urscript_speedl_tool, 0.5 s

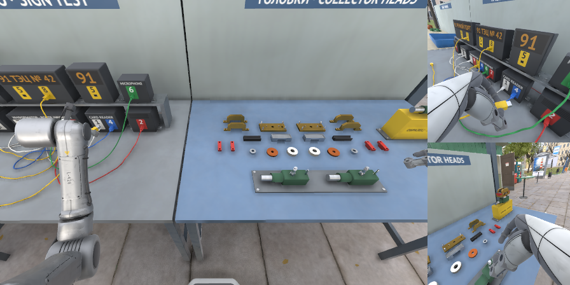R 558 389 316, -27 77 58, 91 0 42, 15, tips 16 29 122, 18 73 124, 7 47 80, -11 43 71. L -467 462 506, 33 77 54, 88 -5 -47, 4, tips 17 -36 122, 19 -63 123, 7 -49 67, -11 -46 60. Base. Head 0 46. Camera 1435, 0 72 69, 100 0 0

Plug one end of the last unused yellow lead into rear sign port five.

speedl(in_tool([0.000, 0.000, 0.000, 0.00, 0.00, 0.00]), a=5) # right
rq_move(219) # right
set_thumb([0.000, 0.000, 0.000]) # right
set_index([0.000, 0.000, 0.000]) # right
set_middle([0.000, 0.000, 0.000]) # right
set_ring([0.000, 0.000, 0.000]) # right
speedl(in_tool([0.152, -0.183, 0.016, 0.59, 0.00, -0.75]), a=5) # left
rq_move(255) # left
set_thumb([0.000, 0.000, 0.000]) # left
set_index([0.000, 0.000, 0.000]) # left
set_middle([0.000, 0.000, 0.000]) # left
set_ring([0.000, 0.000, 0.000]) # left
set_base([0.000, 0.000, 0.000])
set_head([0.00, 0.00])
